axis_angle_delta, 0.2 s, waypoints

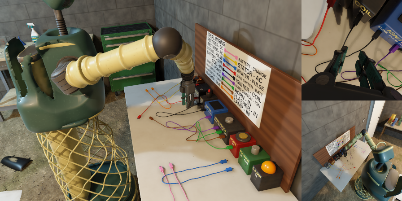R 695 -83 96, 1 0 -100, 32 -95 0, 34. Base. Camera 355 -1246 850, 8 86 -51, 99 -14 -9

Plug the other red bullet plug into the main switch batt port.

position: -3.3 0.9 -0.2; rotation: -0.01 0.03 1.00 20.0
base: 0.0 0.0 0.0
